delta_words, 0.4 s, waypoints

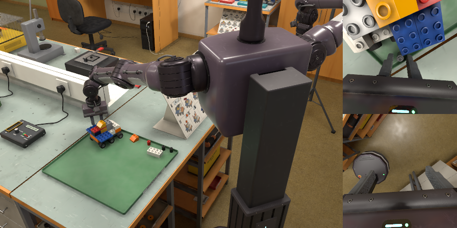R 561 669 1368, 0 100 0, 95 0 32, 110. L -380 940 1267, 0 100 0, -96 0 -28, 28. Base. Camera 970, -2 57 82, 100 3 0

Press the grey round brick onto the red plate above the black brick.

R right 0 tipaway 0 L left 1 down 2 tipaway 0 close 28 B500500500
